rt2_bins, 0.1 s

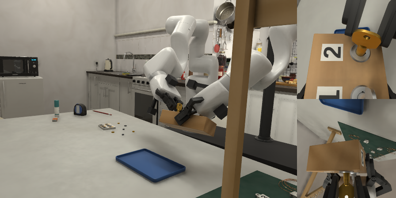R 547 -35 180, 35 83 -43, -90 17 -40, 21. L 576 49 144, 43 -57 -70, -89 -16 -42, 80. Camera 1143 513 325, -65 -74 -15, -75 66 3

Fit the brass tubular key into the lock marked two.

0 128 129 127 128 128 128 254 128 128 128 128 128 128 55
